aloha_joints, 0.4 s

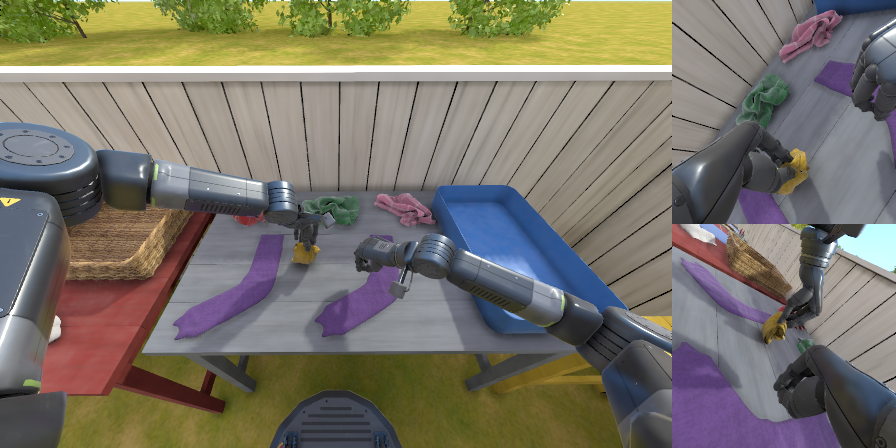R joints 47 47 -64 114 51 -43 11, 449 -74 852, 15 19 -97, 60 76 24, 0, tips 12 44 121, 21 50 126, 4 51 126, -13 51 122, -28 53 109. L joints 106 25 -125 97 73 -44 62, 509 77 879, -16 7 -98, -92 35 17, 1, tips 16 -37 125, 22 -53 126, 5 -53 125, -12 -47 122, -27 -49 109. Torso joints 293. Base. Head 0 43. Camera 95 -1 1386, 70 0 -71, 0 -100 0
[1.858, 0.439, -2.179, 1.696, 1.274, -0.767, 1.076, 0.01, 0.016, -0.037, 0.125, 0.022, -0.053, 0.126, 0.005, -0.053, 0.125, -0.012, -0.047, 0.122, -0.027, -0.049, 0.109, 0.826, 0.816, -1.119, 1.983, 0.886, -0.744, 0.193, 0.00, 0.012, 0.044, 0.121, 0.021, 0.050, 0.126, 0.004, 0.051, 0.126, -0.013, 0.051, 0.122, -0.028, 0.053, 0.109, 0.293, 0.000, 0.000, 0.000, -0.001, 0.751]

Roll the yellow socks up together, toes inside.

[1.864, 0.428, -2.167, 1.666, 1.358, -0.794, 1.016, 0.00, 0.020, -0.074, 0.106, 0.019, -0.030, 0.116, 0.005, -0.043, 0.120, -0.012, -0.048, 0.122, -0.027, -0.048, 0.109, 0.826, 0.816, -1.119, 1.983, 0.886, -0.744, 0.193, 0.00, 0.012, 0.045, 0.121, 0.022, 0.048, 0.124, 0.004, 0.050, 0.125, -0.013, 0.051, 0.122, -0.027, 0.053, 0.109, 0.293, 0.000, 0.000, 0.000, -0.001, 0.751]
